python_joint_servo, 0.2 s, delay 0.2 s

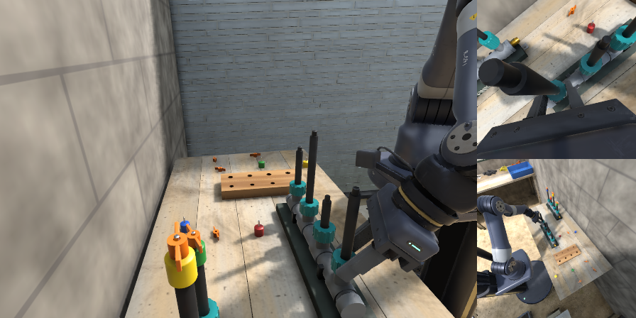R joints -55 46 84 -44 52 -73, 449 345 99, 51 -23 -83, -40 -91 0, 37. Torso joints 514. Base. Camera 628 636 401, -7 -92 -39, -99 10 -4
arm.servo_j([-0.962, 0.804, 1.462, -0.768, 0.909, -1.267])
arm.gripper.move(0.037)
torso.move(0.514)
base.move(0.000, 0.000, 0.000)

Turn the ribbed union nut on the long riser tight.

arm.servo_j([-0.953, 0.936, 1.199, -0.591, 1.267, -1.005])
arm.gripper.move(0.028)
